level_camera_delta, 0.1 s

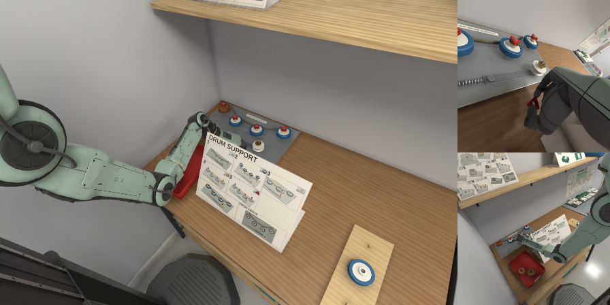R -64 831 703, 0 100 0, 100 0 -4, 12, tips 23 34 129, 23 78 130, 8 52 82, -13 49 73. Base. Camera 855, -8 76 65, 99 10 0

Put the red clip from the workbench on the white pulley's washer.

R506469506500507500499t500502499i500498500m500501500r500501499 B500500500
